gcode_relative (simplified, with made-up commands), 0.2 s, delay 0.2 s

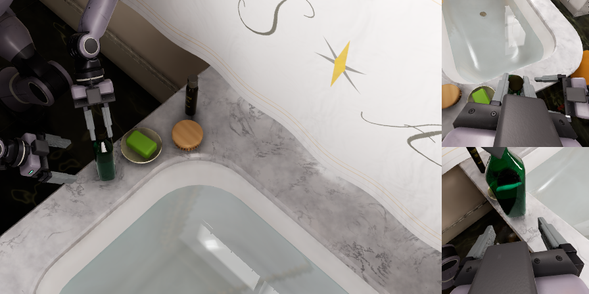R 536 -45 87, 41 66 -63, 85 -53 0, 94. L 587 33 193, 64 -39 -67, -53 -85 -1, 29. Camera 1227 -405 1475, -28 42 -87, 73 67 9

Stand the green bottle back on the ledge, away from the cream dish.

T2 G91 G1 X0.4 Y0.8 Z23.5 A0.1 B0.3 C0.2 S18.9
